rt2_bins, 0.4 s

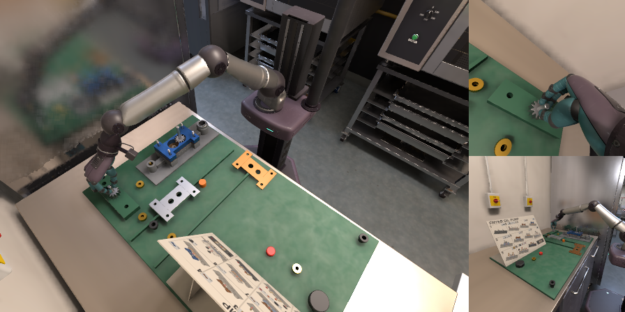R 786 -129 77, 0 1 -100, 100 0 0, 6, tips 15 35 125, 24 57 126, 6 56 125, -10 40 66, -22 39 59. Base. Camera 849 449 817, -47 -38 -79, -65 76 2

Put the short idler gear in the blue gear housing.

0 127 128 142 128 128 129 255 129 132 126 128 126 127 128 126 127 128 128 125 129 129 126 128 128 128
